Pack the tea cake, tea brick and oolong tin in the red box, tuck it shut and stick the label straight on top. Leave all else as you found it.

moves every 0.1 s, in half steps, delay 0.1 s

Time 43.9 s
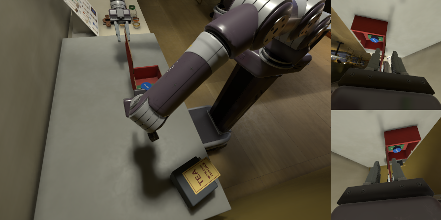C555 R459605419519571432596502528034e507529458 L486604328478571567404498471033e547527322

R517530467500508500500 L500530539500496500500
R515538462 L493538542
R513536462 L490536539
R510530470500500500473 L492530529500500500474
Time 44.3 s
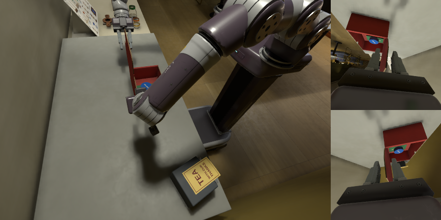C555 R462612411516571431597502525034e508531453 L484612336477571567405499469033e545529326

R506516483 L498516516
hold
L503496501
R503498501500502500500 L503496501500498500500
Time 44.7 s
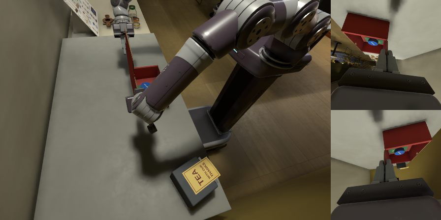C555 R462614409517570431597501525007e507532452 L484614338477571567405499469007e544530326

R504498500500508500500 L503496503500492500500
R509498501500516500500 L509496505500484500500
R515496500500528500500 L512498508500472500500
R520496501500538500500 L515498511500462500500
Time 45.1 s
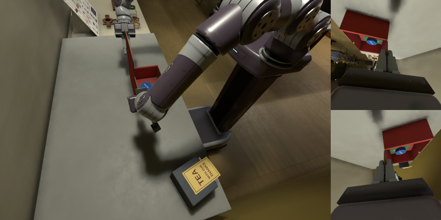C555 R463614409508570429599501513007e510527453 L485614339469570564410499457007e546525327

R522498500500542500500 L519498514500458500500
R523498497500544500500 L519498514500456500497
R522498496500546500500 L517498515500454500500
R521500494500546500500 L516498517500454500500
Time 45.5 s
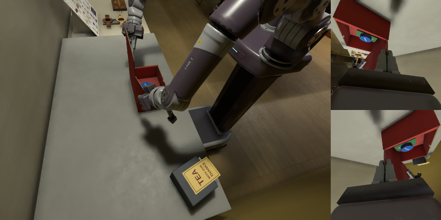C555 R467614409484570430598502479007e516518452 L488614341449570550429498430006e550516330

R522500491500546500500 L514500518500456500500
R522500491500544500500 L514500518500456500500
R520500492500544500500 L513500521502456499500
R520500490500546500500 L511498522502456499500
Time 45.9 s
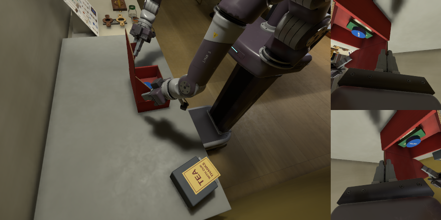C555 R471614408461569439585501447007e524513448 L490614344434569530457499410006e553511338

R519500488498546501500 L511500522500456500500
R518500486499544503500 L509500522501456502500
R516498487499544503500e552506462 L506500521501456504500e498500533
R516500485497544503500e529504482 L506500521501456504500e492500559
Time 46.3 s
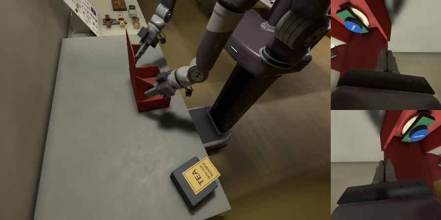C555 R474615406442568455562501421007e535512440 L492615348427568507490499401006e553509349

R516502485496544506500 L504500522500456506500
R516502485496544510500 L504502522500458511500
R517504484493540514500 L506506521500462517500
R517508489490534519500 L507508519498466522500
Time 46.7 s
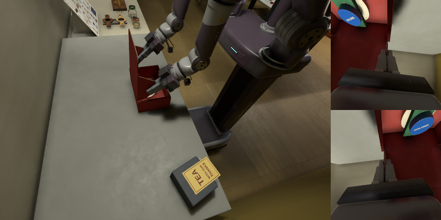C555 R477616403427563474533500406007e541515430 L493616352424562482523500403006e551512363

R517512493489524526500 L510512515496476527500
R518516497489516530500 L512516513495486530500
R517518500488508535500 L514518509492494533500
R516520502491500536500 L513518506491500536500
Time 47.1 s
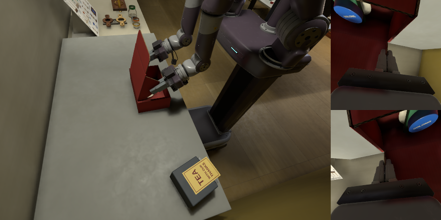C555 R480619402412543481520497402007e543527422 L496619354415543469535502406006e547526372

R514520503493496535500 L512520504490504534500
R513520506494494533500 L512518504489508530500
R510514504495492526500 L510514503489508522500
R508510503496494517500 L507508501493506514500
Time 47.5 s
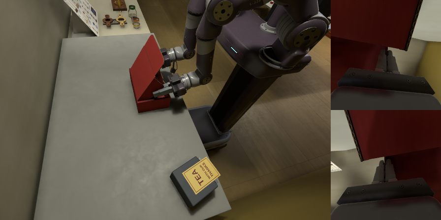C555 R482623403405521476524498403007e543543421 L498623354407521470531502405006e546543373

R505504502499496509500 L505504502497502508500
hold
hold
hold
R502498499500500500513
